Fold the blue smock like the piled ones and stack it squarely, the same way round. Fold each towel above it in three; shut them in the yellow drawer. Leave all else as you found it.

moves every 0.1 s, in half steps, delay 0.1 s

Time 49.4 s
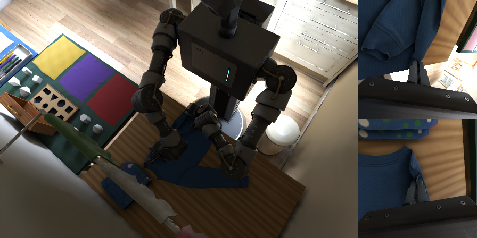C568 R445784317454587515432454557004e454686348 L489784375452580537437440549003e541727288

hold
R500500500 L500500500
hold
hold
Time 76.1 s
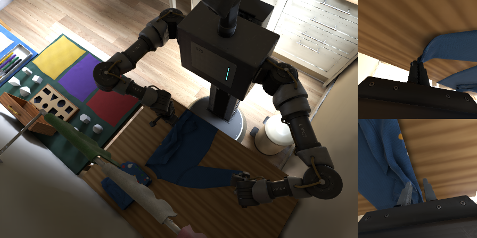C568 R464773354500600500421500561028e415676369 L556775287514590541405500531002e598681268

R437484468500500498500 L463452538496524501500
R438490464498500498500 L461456541494522501500e450462498
R438494462496500498500 L456460547494524501500e438450498
R438494462496500498500 L455462551494524501500e431450501
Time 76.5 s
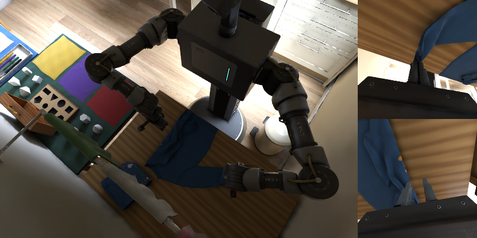C568 R452770347501600499421501561028e407672377 L548766295519592535411501546002e591674267

R440494462 L455468551494524501500e427464505
R440494460498500498500 L453472551494524501500
R440494460496500498500e492490513 L451476552494524501500
R444496465e493494511 L449482552494522501500
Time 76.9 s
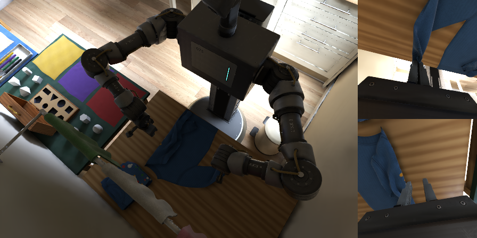C568 R441769340503600498421503561028e403671382 L540760304523593527419503559002e576666268

R463496477498500498500e495494507 L447486556494524501500
R485498492e498500504 L447490556494524501500
L446494558496524501500
L449498556496522501500
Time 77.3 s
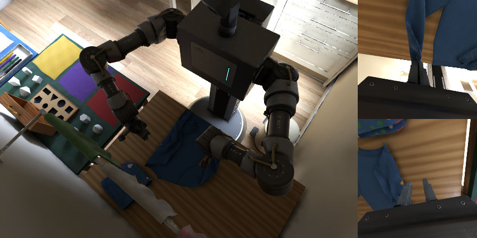C568 R433768335505600497421505561028e402670384 L528757316527595518431506572002e557663271

L449504556494524501500
L447510554494524501500
L447514554494524501500e402496558
L449518552494522503500e407484567
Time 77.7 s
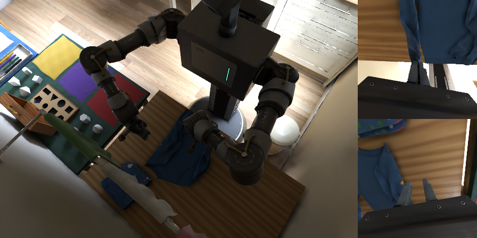C568 R433768335504600497421505561028e402670384 L517758327528595510444508583002e537663279

L453522551494524503500e413490568
L454526549494524503500e419508566
L456532545494524501500e425520565
L456536543494524501500
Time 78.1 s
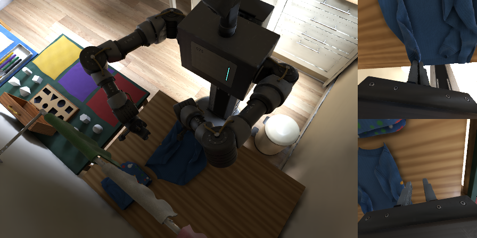C568 R433768336504600497421505561028e402670384 L507762337528596500458512590002e519662293

L459542539494524501500
L463544536494522503500
L466550534494522503500
L468556532492524503500e455554557
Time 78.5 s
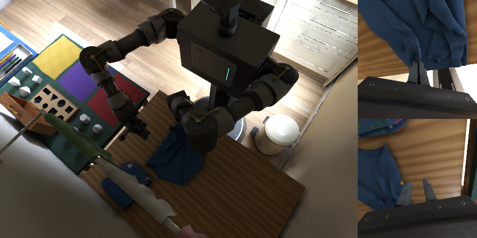C568 R433768336504600497421505561028e402670384 L499771345526596492473516595002e506668306

L470566529492524501500e459564557
L475570525494522501500e465560554
L484546512496514501500
L496518503
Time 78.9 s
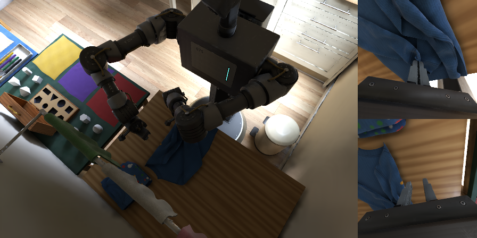C568 R433768336504600497421505561028e402670384 L494784350524596483489520597002e498680317

L500502500500502502500
hold
hold
hold
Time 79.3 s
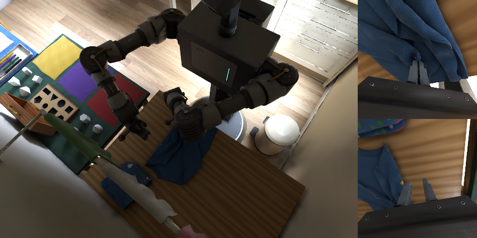C568 R433768335504600497421505561028e402670384 L493785350523596482490520597002e497681319

R500500500 L500498500500500500526
L502498502
hold
L500500504
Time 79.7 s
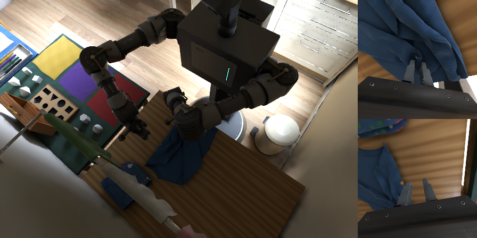C568 R433768335504600497421505561028e402670384 L493785351523596482490520597022e497681319

L500500504
L500498504
L501496508508498503500
L500494512515496506500
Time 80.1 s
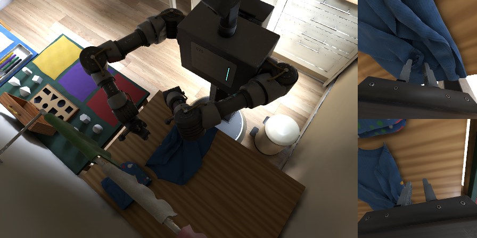C568 R433768335504600497421505561028e402670384 L493785351523596483490520597028e496681320

L500494514519494508500
L498492514517492508500
L497482512512488516500
L497468508507482521500
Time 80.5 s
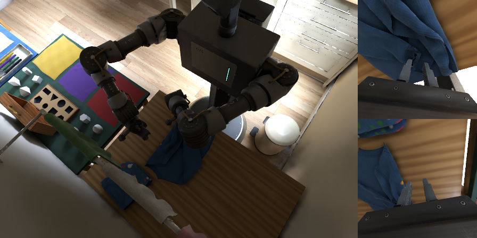C568 R433768335504600497421505561028e402670384 L493784354519598494485509599028e500681313

L498460504505480527500
L496462501505478525500
L487476504506474519500
L479490507505468509500
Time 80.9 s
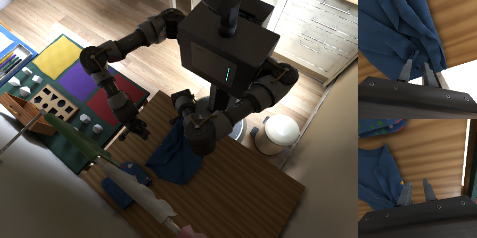C568 R433768335504600497421505561028e402670384 L492776355501600500469500595028e505677305

L472498511503466504500
L473500509504466502500
L473500509506466503500
L475498509506466503500
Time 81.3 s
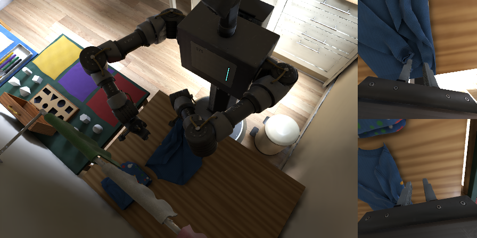C568 R433768336505600497421505561028e402670384 L487776357497600503448496585028e506678304

L475498509505466505500
L473500509505466505500e498500504
L473500509505464505500e498502504
L475498509504468502500e496508503
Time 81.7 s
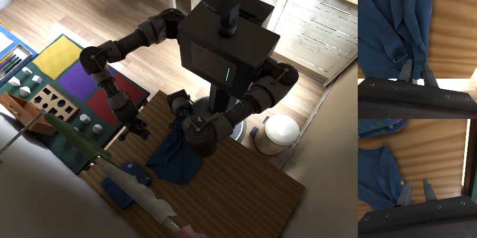C568 R433768335504600497421505561028e402670384 L482775358494600505431492572028e506679304

L485498506502480502500e500508500
Le498504500
hold
hold
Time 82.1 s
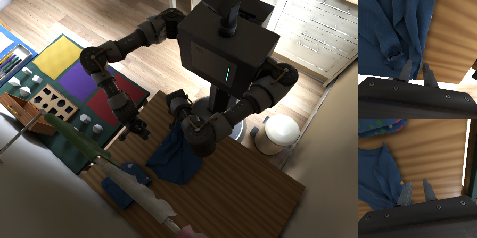C568 R433768335505600497421505561028e402670384 L479775360491599506421490561028e506681305

hold
hold
R523506479500500502500 L498500500
R543514459 L496502500
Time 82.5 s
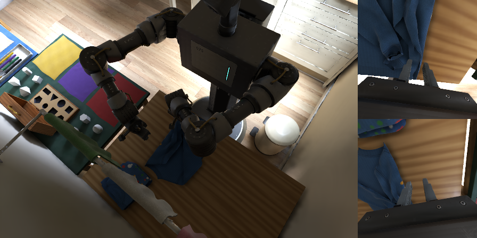C568 R433768335504600497421505561028e402670384 L479775360491599506421490561028e506680305

R559520447502500502500 L496504500
R557520447502500502500 L498504498
R557520447502500502500 L496502500
R555518448502500502500 L494502499
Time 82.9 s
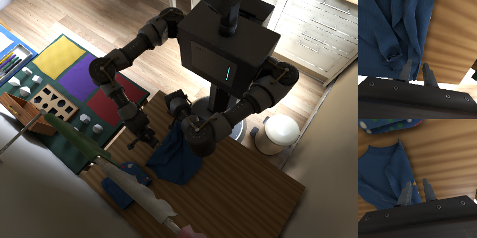C568 R444772325503600498421503561028e411673373 L478776359491599506421490561028e505681305

R555518448502500502500 L496502501
R557520447501500504500 L496502500
R557520447 L496502500
R552520452502500502500 L496504500
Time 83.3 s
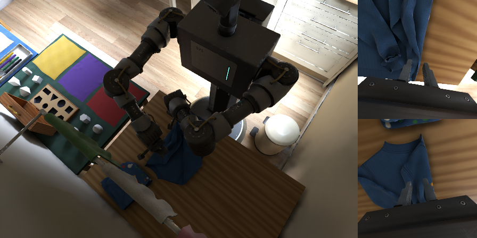C568 R456776314501600500421501561028e425678361 L477776359491599506421490561028e505681305

R536524466 L498512502500500498500
R518530484 L498518502
R507534495 L498522500498500498500
R505534495 L496524500496500498500
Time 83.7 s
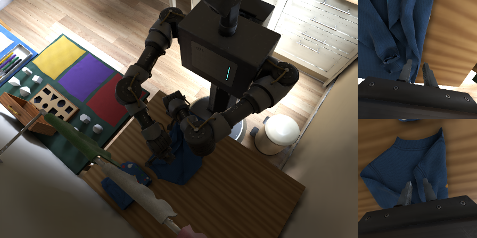C568 R462781308500600501421500561028e435683355 L476779359492600506421490561028e505683306

R507534495e515520496 L496524500
R507530495e515518494 L498522500498500498500
R506520497e510508497 L500514500
Re504502499
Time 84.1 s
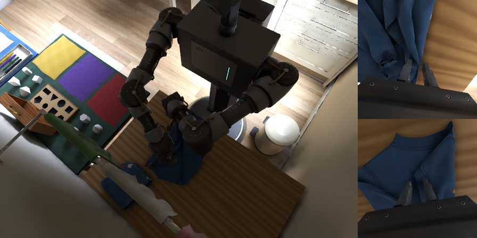C568 R463788307500600500421500561028e438687354 L476784359494600504421493561028e504686308

hold
hold
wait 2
R500500500500500500497 L500500500500500500497
hold
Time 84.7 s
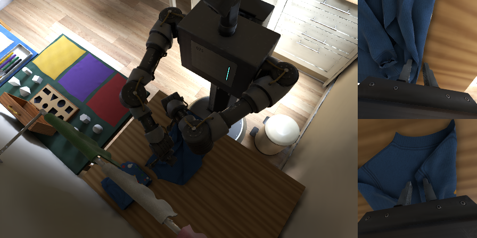C568 R464788307500600500421500561028e439687354 L476784359494600504421493561028e504687308

hold
R500500500500500500497 L502500500500500500497
hold
R500500500500500500497 L500500500500500500497
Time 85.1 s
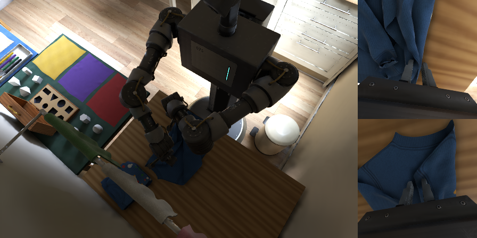C568 R463788307500600500421500561022e439687354 L476784359494600504421493561022e504687308

hold
R500500500500500500497 L500498500500500500497
hold
R500500500500500500497 L500500500500500500497
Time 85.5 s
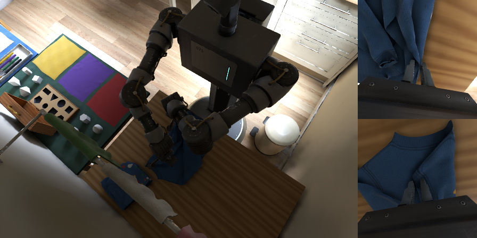C568 R463788307500600500421500561016e439687354 L476784359494600504421493561016e504687308

L500500500
R500498500500500500497 L500500500500500500497
hold
R500500500500500500497 L500500500500500500497
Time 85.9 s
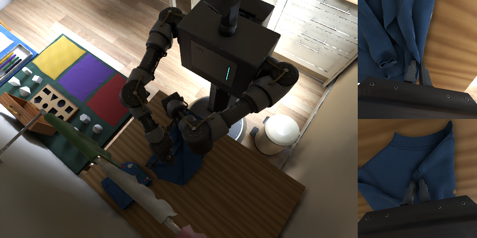C568 R463788307500600500421500561010e439687354 L476784359494600504421493561010e504687308

hold
R502500500500500500497 L500500500500500500497
hold
R500500500
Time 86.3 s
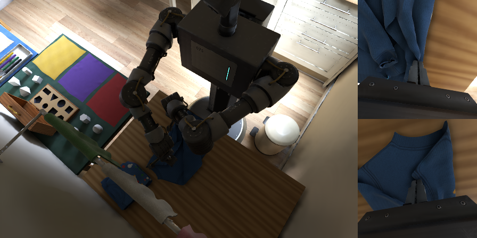C568 R463788307500600500421500561002e439687354 L476784359494600504421493561002e504687308

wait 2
R500500500500500500507 L500500500500500500507
R496490503500500500504 L500492500500500500504
R487472510 L500480500
R480458518 L500468500
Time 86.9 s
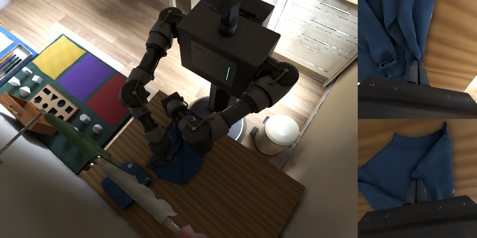C568 R463787308500600500421500561002e438687354 L476783359494600504421493561002e504686308

R477454519 L502466502
R467456526 L498464504
R453456536500500500500 L493466505
R440458545 L489468507
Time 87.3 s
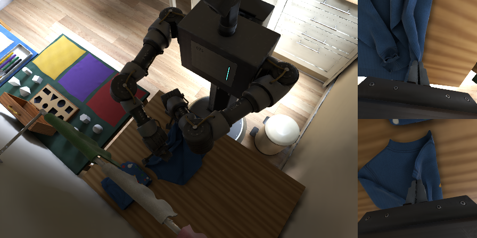C568 R457778312500600500421500561002e431680357 L475776359494600504421493561002e504681307

R435460550 L489470511
R449468540 L491476509
R475484521
hold
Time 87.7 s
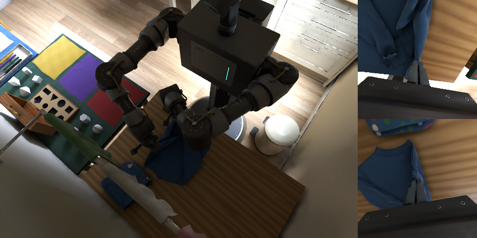C568 R446771321500600500421500561002e418673366 L473770361494600504421493561002e503677309

R502500498
hold
hold
hold
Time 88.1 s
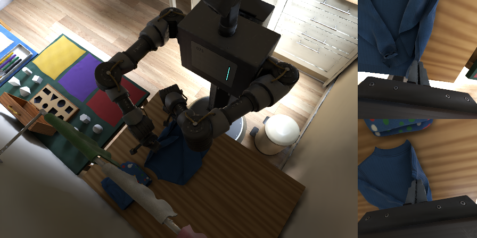C568 R446771321500600500421500561002e418673367 L473771361494600504421493561002e503677309

hold
L500500500
hold
R491508509502500502500 L491506507
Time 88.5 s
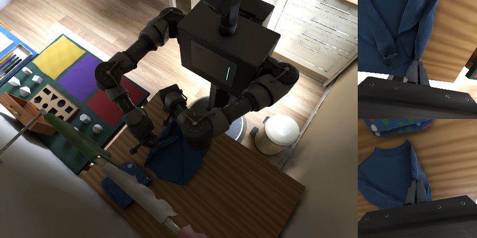C568 R446771321500600500421500561002e418673367 L473771361494600504421493561002e503677309

R475516519503500506500 L482514514
R467522526505500507500 L477522519
R465524526505500507500 L475522519
R471524523505500507500 L478522517
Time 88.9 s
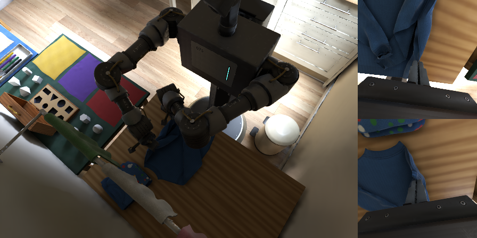C568 R441774325497600503421496561002e417674368 L470774364494600504421493561002e501679312

R480522518 L482522516
R484520514 L484520512
R484520512 L484520512
R496512501500500502500 L496512503501500504500
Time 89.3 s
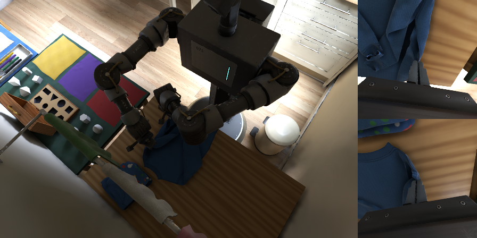C568 R437778328494600505421493561002e415677369 L466778366494600504421493561002e498683316

R513500490501500504500 L513500492505500509500
R527492481505500505500 L527490479509500511500
R531490478507500507500 L531488478511500511500e535494442
R531496476507500509500 L531496476512500514500
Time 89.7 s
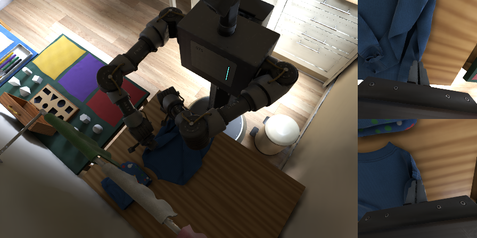C568 R439779326492599507421489561002e418678367 L469778365489599508422486561002e501684311

R533504476509500511500 L531506476514500516500
R533512476510500513500 L532512474516500518500
R533514474510500515500 L533514474516500520500
R531514476508500513500 L533516476514500518500
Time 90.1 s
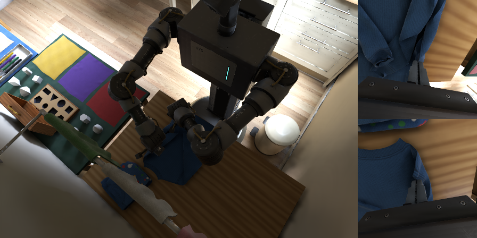C568 R446780321484598513422479560002e430679358 L475779360477596517424471559002e512687298

R525516481508500513500 L529522481512500518500
R518522488509500511500 L520524484512500516500
R518524488509500511500 L520526484512500516500
R511514489507500509500 L514518486509500511500
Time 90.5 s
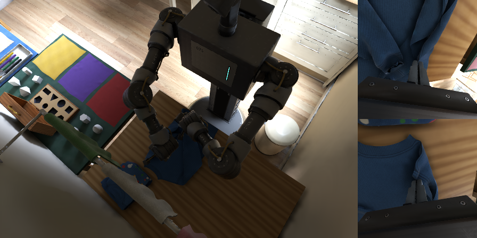C568 R450784318476595519425469558002e445684351 L480783356466591526428458555002e527697286

R507506495
L500500500502500502500
hold
R498500502
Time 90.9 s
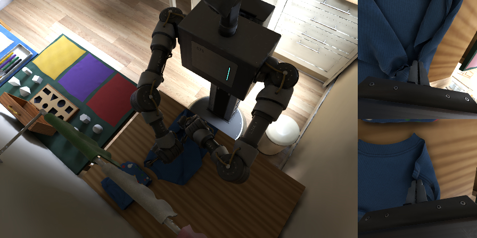C568 R452785316473594521426465557002e452687349 L482785354463588528430453554002e534702282

hold
hold
R502498498
hold
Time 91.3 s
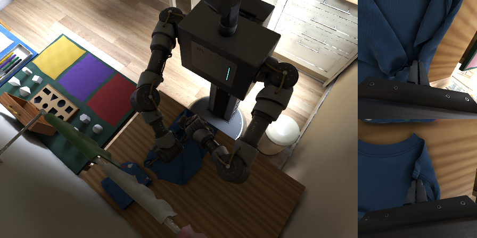C568 R452785316473594521426465557002e452687349 L482785354462588529430453554002e535702282

hold
hold
hold
R502500500500500500526 L500500500500500500526
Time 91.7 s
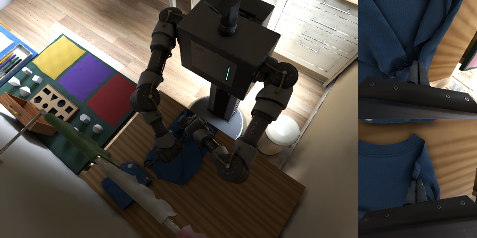C568 R452785316473594521426466557002e452687349 L482785354463588529430453554002e535702282

hold
hold
hold
hold
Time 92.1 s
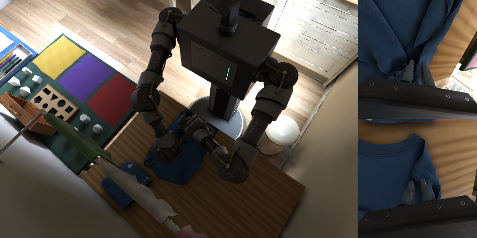C568 R452785316473594521426466557024e452687349 L482785354463588529430453554026e535702282

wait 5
L502500500
R507500495498500498500 L506498497498500498500
R516498488495500493500 L515498490495500493500
R520498482493500491500 L520498484495500493500
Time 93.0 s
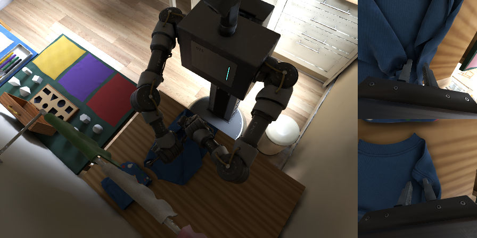C568 R452785316473594521426466558028e452687349 L482785354463589528430454554028e535702282

R520496482493500491500 L520498482493500491500
R518486486493500491500 L522486483491500489500
R513468492489500489500 L524466485488500484500e460430511
R509454495488500484500e445452517 L524454483486500480500e456416517
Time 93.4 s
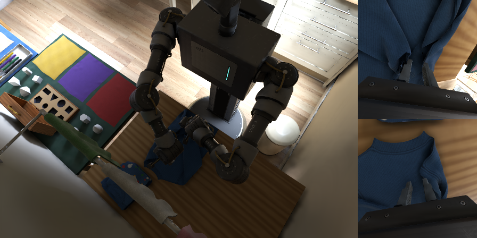C568 R456784313479596516424473559028e451686349 L486784351469592524427461556028e533697282

R504452497488500482500 L524454483484500480500
R492460503488500484500 L536464468486500482500
R474470513490500487500 L555476450488500486500
R463474520490500487500 L565484436492500487500
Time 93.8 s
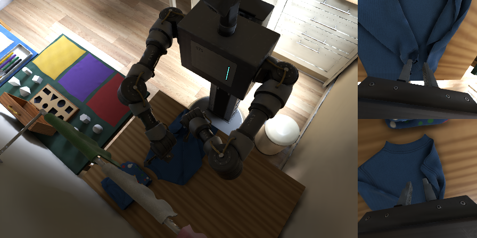C568 R457775312489599508422487561028e439677353 L492776347480597515423476559028e526682284

R461476521492500487500 L566486436491500489500
R459476523492500487500 L566486438491500489500e548468474
R459476525492500487500 L564486439491500489500e547466478
R459474523490500487500 L564486437492500487500e551466476
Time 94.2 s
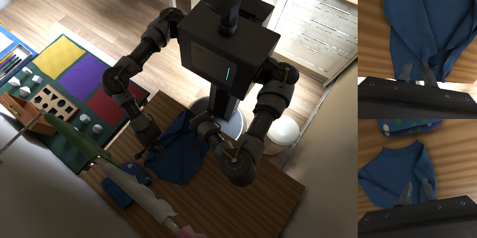C568 R450771316497600502421496561028e423673363 L504773335487599509422484560028e536676279

R459476523490500487500 L566486438492500487500e553472478
R461476521491500489500 L566486438491500489500e557470477
R459478523491500489500 L566486438491500489500e561472477
R474482515493500491500 L544490457
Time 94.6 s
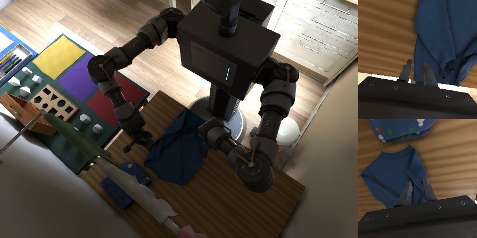C568 R441765321507600494421509561028e410671374 L519770321496600503421496561028e547669274

L521496480497500496500
hold
hold
hold
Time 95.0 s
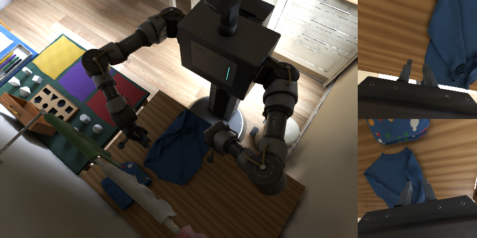C568 R437763323511599491422514560028e405670380 L525768316500600500421500561028e553667272

R500500500
R502500502 L498500500
R524504517 L487502488
R552508535502500502500 L473506472
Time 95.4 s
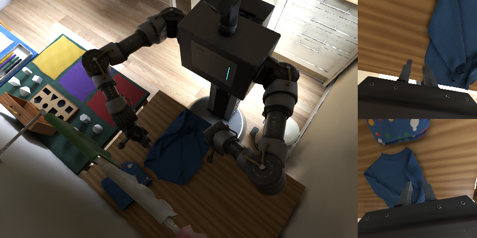C568 R438763323511599491422514561028e405670380 L524768315500600500421500561028e552667272

R573512545 L464508463
R579512548502500502500 L461510461
R576512550 L461510459
R576512552502500500500e519506478 L461508459
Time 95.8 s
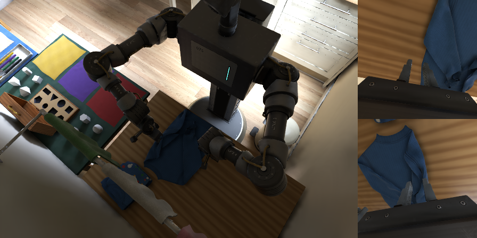C568 R452765332509599492421512561028e406672378 L517770308500600500421500561028e553668272

R576512550502500502500 L461508461
R577512548 L463508461
R581512532504500500500 L466512466
R583514514 L471514472
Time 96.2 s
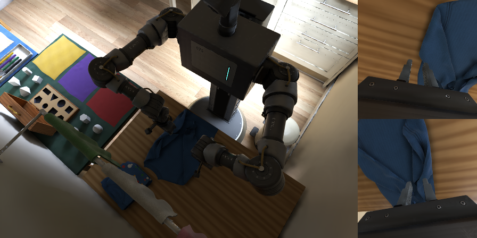C568 R467768342508599493421511561028e411673373 L509772300500600500421500561028e552670272

R585514501504498499500 L473516476
R585514499504498497500 L475516477e485506504
R583514498504500497500 L475516477
R583514498504500499500 L473516476
